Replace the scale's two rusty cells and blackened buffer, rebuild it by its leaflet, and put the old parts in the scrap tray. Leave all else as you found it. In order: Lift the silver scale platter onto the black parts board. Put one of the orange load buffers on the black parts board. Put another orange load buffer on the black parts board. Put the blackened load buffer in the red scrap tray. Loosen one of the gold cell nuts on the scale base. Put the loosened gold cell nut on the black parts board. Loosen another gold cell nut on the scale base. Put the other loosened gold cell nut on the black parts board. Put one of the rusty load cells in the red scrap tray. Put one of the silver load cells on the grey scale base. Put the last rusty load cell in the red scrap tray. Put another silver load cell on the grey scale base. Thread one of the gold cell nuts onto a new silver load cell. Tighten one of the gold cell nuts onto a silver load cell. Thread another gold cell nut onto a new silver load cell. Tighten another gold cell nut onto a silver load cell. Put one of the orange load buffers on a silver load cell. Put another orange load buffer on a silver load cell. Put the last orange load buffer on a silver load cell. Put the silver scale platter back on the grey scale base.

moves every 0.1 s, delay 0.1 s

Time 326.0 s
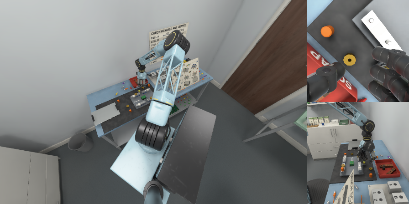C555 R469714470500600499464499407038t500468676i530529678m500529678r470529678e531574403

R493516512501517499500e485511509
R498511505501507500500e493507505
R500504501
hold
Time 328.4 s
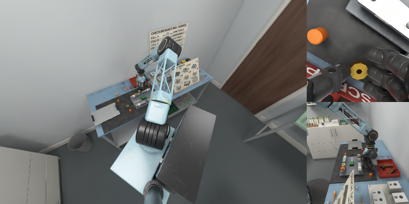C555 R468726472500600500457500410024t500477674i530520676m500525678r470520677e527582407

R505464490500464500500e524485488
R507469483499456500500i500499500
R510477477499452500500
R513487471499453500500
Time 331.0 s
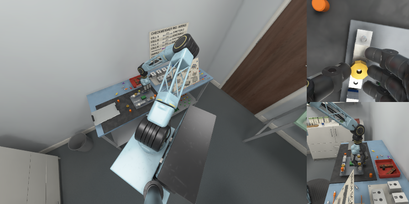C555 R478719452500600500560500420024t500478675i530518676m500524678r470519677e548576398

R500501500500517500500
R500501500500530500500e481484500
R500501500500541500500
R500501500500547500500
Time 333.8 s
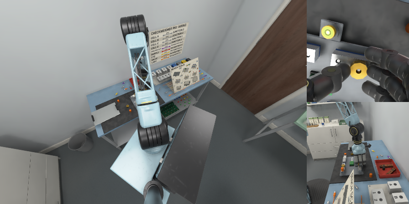C555 R477720451500600500587500549024t500477675i530518676m500524678r470518677e475552391

R499501501500556500500
R499500501500555500500
R499500501500555499500
R500500501500556500500t500505499i500499500m500490497e471509495
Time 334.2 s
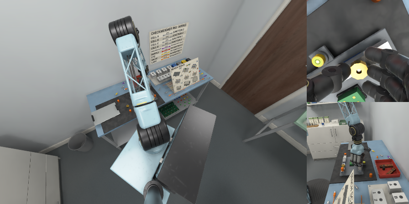C555 R477719452499600500596500473024t500477675i530518676m500524678r470518677e462555389

R500501501500556500500
R501500500500554500500t500504499
R500501500500552499500m500489496r500499500
R500501500500552499500
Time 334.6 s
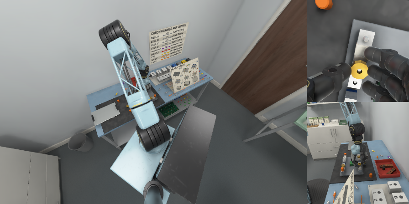C555 R477720452499600500549500413024t500478675i530517676m500525679r470518677e451559387

R500500500500547500500t500502499m500494498e478511495
R500500500500538500500t500501500m500499500r500501500
R500500500500526500500t500499500i500501500m500501500
R500501500500513499500r500502500
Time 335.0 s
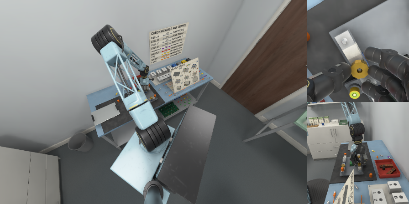C555 R477720452500600500490500400025t500478675i530517676m500526679r470518677e443563385

R500501499t500498500i500502500r500502500
Rt500498500i500502500m500500499r500502500
Rt500495500i500505500m500504500r500505500
Rt500494500i500507501m500505500r500507501
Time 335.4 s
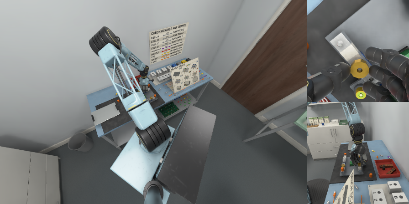C555 R477720452500600500484500401029t500476675i530519676m500527678r470520677e442563385

Ri500507501m500503500r500507501
Rm500499500
R501498500500499500500i500503501
R501494500500495500500i500502501
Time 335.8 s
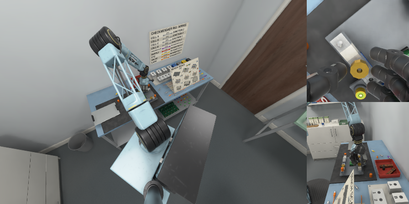C555 R477720452500600500484500401037t500470675i530526677m500530678r470527678e442563385

R500491500500486500500t500499501
R500492499500473500500
R500495499500461500500
R500498500499453500500
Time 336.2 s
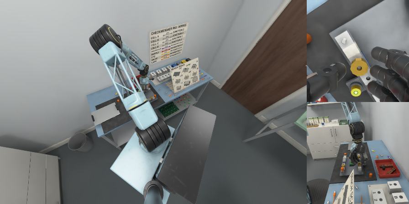C555 R478717452500600500510500401037t500469676i530528678m500529678r470528678e447559385

R499499500499449500500
R499499500500447500500
R499499499500446501500
R499499499500445501500e533488506
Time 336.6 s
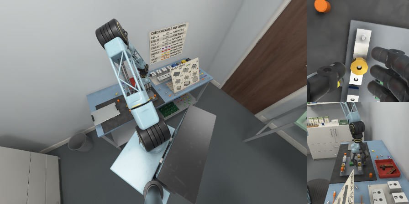C555 R477717452501600500574500433037t500469676i530528678m500529678r470528678e457554387

R500500499499444500500
R500500499500442500500
R500500499500441500500
R500499499500440500500e535493506
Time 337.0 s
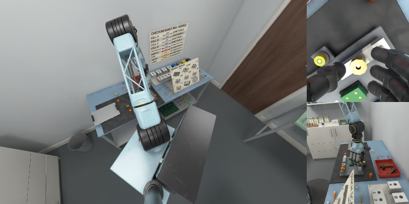C555 R477717452500600500600500507037t500469676i530528678m500529678r470528678e470551389

R500500499499440500500
R501499499499440500500r500501500
R501500499499441501500
R501500499500441501500
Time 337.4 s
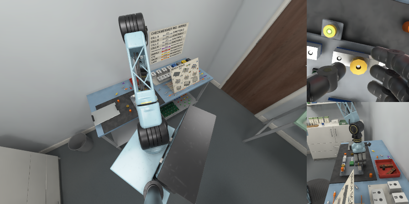C555 R477717451501600500560500580037t500469676i530528678m500529678r470528678e482549391

R501500500500440501500
R501500500500440500500
R501500500500440500500
R501500500499441500500
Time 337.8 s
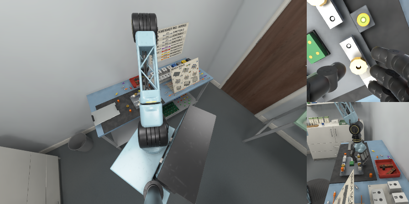C555 R478717451500600500480500598037t500469676i530528678m500529678r470529678e495549393

R501500500499441500500
R501500500500441500500e536507504
R501500501500442501500
R501500501500444500500
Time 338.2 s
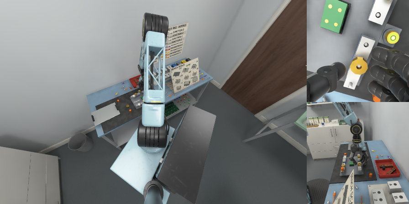C555 R478717451500600500414500550037t500469676i530528678m500529678r470529678e509552394

R500500501500445500500
R499500500500446500500
R501500501500447500500
R500500501500448500500
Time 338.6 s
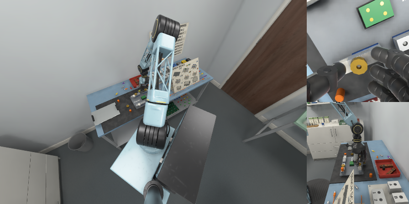C555 R478717452500600500403500475037t500469676i530528678m500529678r470529678e520556396

R499500501500449500500
R499500500499450500500e529515502
R499500500499451500500
R499500500500451501500
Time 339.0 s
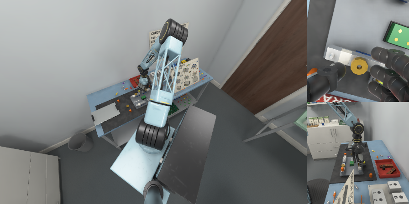C555 R478716452500600500444500417037t500469676i530528678m500529678r470529678e531561396

R498500500500450501500
R499500500500451500500e523515501
R499501500500452500500
R499504500500454500500
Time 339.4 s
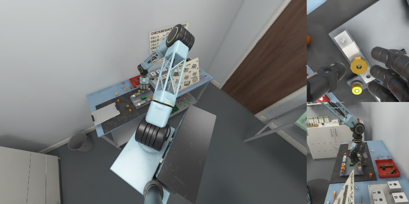C555 R478716452500600500510500401037t500469676i530528678m500529678r470529678e540567397

R500508499500458500500t500502500i500499500m500498500r500499500
R500509500500470500500t500506500i500495500m500494500r500496500e512515503
R500507499500483501500t500509500i500492500m500491500r500492500
R499503499501493501500t500506500i500490500m500494500r500490500
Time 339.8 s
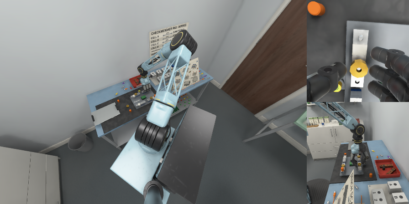C555 R478719452500600500558499419030t500472676i530525678m500526679r470526678e545573398

Rt500506499i500495500m500500499r500496500
R499500500500500500500t500501499i500496500r500495500
Rt500503499i500500499m500495499r500501500
Rt500506498i500498499m500492498r500499499
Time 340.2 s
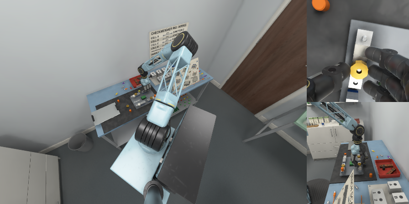C555 R478720452500600500561500421026t500476676i530518678m500526678r470519678e545573398

R500499500500504500500t500509497i500497499m500491498r500498499
R500499500500511500500t500509497
R500500500500522500500e483486500
R500500500500535500500m500491498e472478500
